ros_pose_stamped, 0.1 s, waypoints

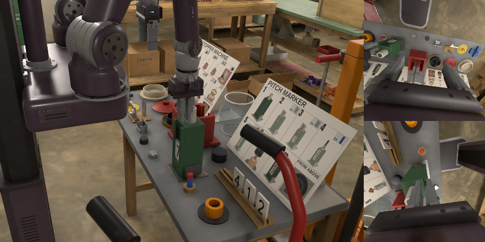R 330 -56 231, -1 0 -100, -100 -2 1, 13. L 289 178 401, 0 0 -100, 0 100 0, 94. Base. Camera -76 -965 743, 35 81 -47, 92 -38 4
right_pose: {position: {x: 0.3299, y: -0.0564, z: 0.2311}, orientation: {x: 0.715, y: -0.699, z: -0.002, w: 0.004}}
right_gripper: {position: 0.0128}
left_pose: {position: {x: 0.2894, y: 0.1784, z: 0.4008}, orientation: {x: 0.000, y: -1.000, z: 0.001, w: 0.002}}
left_gripper: {position: 0.0940}
base: {forward: 0.0000, left: 0.0000, turn_left: 0.000}

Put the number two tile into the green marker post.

right_pose: {position: {x: 0.3611, y: -0.1704, z: 0.2158}, orientation: {x: 0.714, y: -0.700, z: -0.003, w: 0.005}}
right_gripper: {position: 0.0198}
left_pose: {position: {x: 0.2901, y: 0.1775, z: 0.4009}, orientation: {x: 0.000, y: -1.000, z: 0.000, w: 0.000}}
base: {forward: 0.0000, left: -0.0001, turn_left: -0.001}
